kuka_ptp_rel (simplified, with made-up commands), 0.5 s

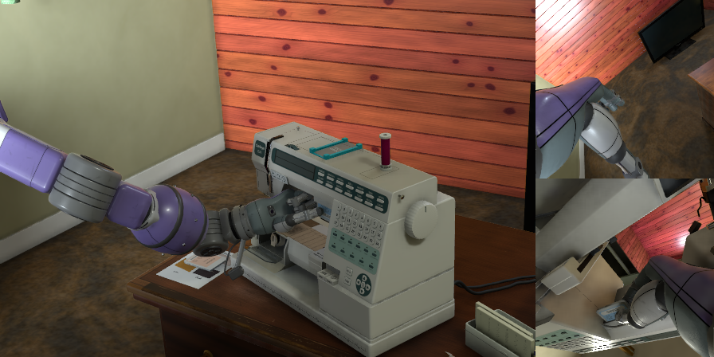R joints 40 78 -48 79 -43 -74 33, 421 -727 184, -10 -92 38, 99 -10 0, 0, tips 14 38 125, 16 57 126, 7 45 62, -10 43 55. L joints 160 17 -75 90 96 -107 75, 420 -16 528, 0 0 -100, -100 0 0, 96, tips 15 12 123, 21 -106 124, 4 -106 125, -13 -107 122. Torso joints 418. Camera -718 -1567 851, 71 59 -39, 62 -78 -7

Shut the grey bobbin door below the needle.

R: GRIP(7.1)
R: SET_thumb({thumb_x -0.9, thumb_y -5.8, thumb_z 0.7})
R: SET_index({index_x -1.1, index_y 3.8, index_z 0.7})
R: SET_middle({middle_x 0.2, middle_y -1.2, middle_z 9.0})
R: SET_ring({ring_x 0.0, ring_y -2.0, ring_z 8.5})
